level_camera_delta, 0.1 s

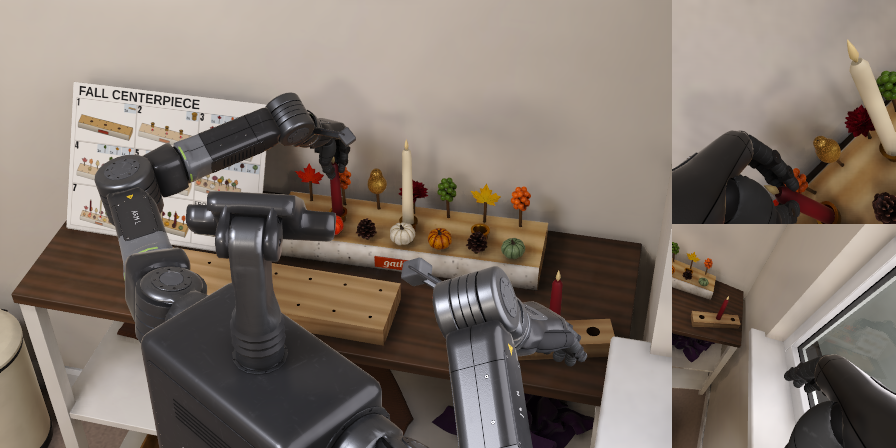R 161 987 908, 0 100 0, 72 0 69, 96, tips 15 -12 123, 21 106 124, 4 106 125, -13 107 122, -28 104 102. L -75 1265 1708, 4 100 8, -45 9 -89, 9, tips 14 -34 124, 24 -55 125, 6 -60 125, -10 -43 56, -22 -42 51. Base. Camera 1446, -4 63 77, 100 6 0

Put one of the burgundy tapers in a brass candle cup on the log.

R500500500t500500500i500500500r500500500 L500500500500500500501t500501500i500499500m500499500r500500500l501501501 B500500500
